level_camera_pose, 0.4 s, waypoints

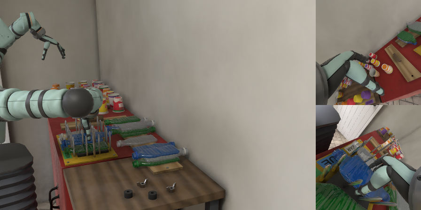R -304 459 1307, 0 100 0, -37 0 93, 47, tips 13 -1 105, 12 80 106, 5 38 52. L -515 166 1628, 0 100 0, -84 0 -54, 81, tips 13 10 103, 18 -89 104, 3 -90 105. Base. Camera 506, 0 25 97, 100 2 0
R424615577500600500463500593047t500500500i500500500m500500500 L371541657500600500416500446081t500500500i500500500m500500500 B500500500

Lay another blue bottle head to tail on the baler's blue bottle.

R424615577500600500463500593049t500499500i500502500m500500501
